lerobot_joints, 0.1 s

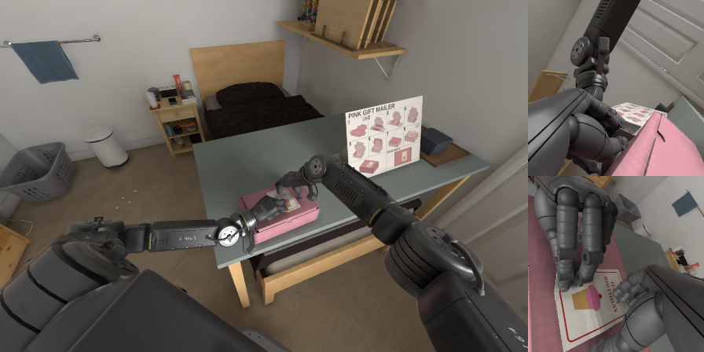R joints 68 -9 -82 43 89 -53 -51, 550 164 895, 11 -4 -99, -3 100 -4, 58, tips 11 4 105, 17 74 105, 3 75 105, -11 75 103, -23 76 91. L joints 10 54 -53 107 -103 -27 141, 484 157 899, 73 -37 -57, -45 36 -82, 0, tips 13 -36 103, 19 -44 105, 5 -44 104, -9 -36 47, -18 -35 42. Torso joints 775. Base. Head 28 46. Camera 121 38 1447, 61 32 -72, 47 -88 0
{"right_j1.pos": 68.4, "right_j2.pos": -8.8, "right_j3.pos": -82.4, "right_j4.pos": 43.0, "right_j5.pos": 89.3, "right_j6.pos": -52.8, "right_j7.pos": -50.7, "right_grip.pos": 72, "right_thumb_x.pos": 11.1, "right_thumb_y.pos": 3.9, "right_thumb_z.pos": 104.6, "right_index_x.pos": 16.5, "right_index_y.pos": 74.0, "right_index_z.pos": 105.4, "right_middle_x.pos": 3.2, "right_middle_y.pos": 74.9, "right_middle_z.pos": 104.9, "right_ring_x.pos": -10.7, "right_ring_y.pos": 75.1, "right_ring_z.pos": 102.6, "right_little_x.pos": -22.8, "right_little_y.pos": 76.0, "right_little_z.pos": 91.4, "left_j1.pos": 9.8, "left_j2.pos": 54.4, "left_j3.pos": -52.8, "left_j4.pos": 106.7, "left_j5.pos": -102.9, "left_j6.pos": -27.1, "left_j7.pos": 141.0, "left_grip.pos": 0, "left_thumb_x.pos": 12.8, "left_thumb_y.pos": -35.8, "left_thumb_z.pos": 103.3, "left_index_x.pos": 19.5, "left_index_y.pos": -43.9, "left_index_z.pos": 105.3, "left_middle_x.pos": 4.9, "left_middle_y.pos": -44.4, "left_middle_z.pos": 104.5, "left_ring_x.pos": -8.9, "left_ring_y.pos": -35.9, "left_ring_z.pos": 46.7, "left_little_x.pos": -18.3, "left_little_y.pos": -34.6, "left_little_z.pos": 42.5, "t1.pos": 775.0, "forward.pos": 0.0, "left.pos": 0.0, "turn_left.pos": 0.0, "pan.pos": 27.9, "tilt.pos": 46.0}

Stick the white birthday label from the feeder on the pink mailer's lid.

{"right_j1.pos": 68.0, "right_j2.pos": -9.2, "right_j3.pos": -82.5, "right_j4.pos": 42.1, "right_j5.pos": 89.2, "right_j6.pos": -53.0, "right_j7.pos": -51.3, "right_grip.pos": 72, "right_thumb_x.pos": 15.5, "right_thumb_y.pos": 4.8, "right_thumb_z.pos": 104.5, "right_index_x.pos": 20.1, "right_index_y.pos": 75.5, "right_index_z.pos": 105.3, "right_middle_x.pos": 3.2, "right_middle_y.pos": 75.0, "right_middle_z.pos": 105.0, "right_ring_x.pos": -10.7, "right_ring_y.pos": 75.3, "right_ring_z.pos": 102.6, "right_little_x.pos": -22.9, "right_little_y.pos": 76.7, "right_little_z.pos": 91.5, "left_j1.pos": 9.6, "left_j2.pos": 54.5, "left_j3.pos": -52.5, "left_j4.pos": 107.2, "left_j5.pos": -102.1, "left_j6.pos": -26.7, "left_j7.pos": 140.3, "left_grip.pos": 0, "left_thumb_x.pos": 12.3, "left_thumb_y.pos": -35.2, "left_thumb_z.pos": 103.3, "left_index_x.pos": 19.5, "left_index_y.pos": -43.9, "left_index_z.pos": 105.4, "left_middle_x.pos": 4.9, "left_middle_y.pos": -44.4, "left_middle_z.pos": 104.5, "left_ring_x.pos": -9.1, "left_ring_y.pos": -36.1, "left_ring_z.pos": 46.4, "left_little_x.pos": -18.0, "left_little_y.pos": -34.6, "left_little_z.pos": 42.5, "t1.pos": 774.0, "forward.pos": 0.0, "left.pos": -0.1, "turn_left.pos": 0.0, "pan.pos": 27.9, "tilt.pos": 46.0}
